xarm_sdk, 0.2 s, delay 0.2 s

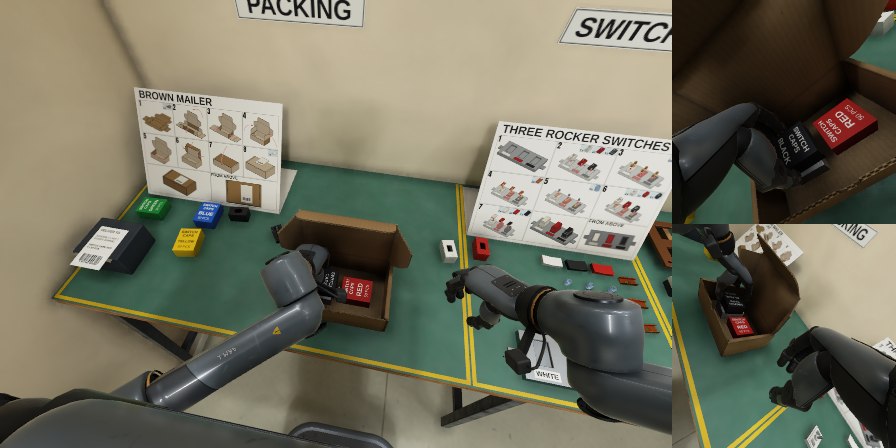R 386 -177 981, 5 6 -100, 83 55 7, 33, tips 17 22 124, 26 71 124, 6 71 125, -15 72 121. L 449 115 879, 0 1 -100, -100 2 0, 50, tips 17 -12 123, 26 -78 125, 6 -79 125, -14 -43 56. Base. Head 10 52. Camera 124 13 1514, 61 11 -79, 17 -98 0
right.set_servo_cartesian([386.0, -177.1, 980.9, 175.7, -1.3, 123.3])
right.set_gripper_position(288)
right.move_thumb(17.0, 22.2, 123.5)
right.move_index(25.7, 71.0, 124.4)
right.move_middle(5.6, 71.4, 124.6)
right.move_ring(-14.8, 71.7, 121.3)
left.set_servo_cartesian([448.7, 114.6, 878.9, -180.0, 0.6, -90.9])
left.set_gripper_position(443)
left.move_thumb(16.6, -12.0, 123.5)
left.move_index(26.4, -78.5, 124.8)
left.move_middle(5.6, -78.6, 124.6)
left.move_ring(-13.6, -42.9, 56.4)
base.move(0.0, 0.0, 0.0)
head.move(10.0, 51.9)

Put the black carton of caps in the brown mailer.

right.set_servo_cartesian([386.5, -177.1, 980.9, 175.7, -1.2, 123.3])
right.set_gripper_position(289)
right.move_thumb(16.3, 22.4, 123.1)
right.move_index(25.4, 71.7, 125.1)
right.move_middle(5.6, 70.9, 124.9)
right.move_ring(-15.1, 71.7, 121.3)
left.set_servo_cartesian([449.0, 114.5, 878.7, -180.0, 0.6, -90.9])
left.set_gripper_position(497)
left.move_thumb(16.7, -8.3, 123.5)
left.move_index(26.5, -81.7, 124.9)
left.move_middle(5.6, -81.9, 124.8)
left.move_ring(-13.5, -43.0, 56.4)
base.move(-0.2, 0.0, 0.0)
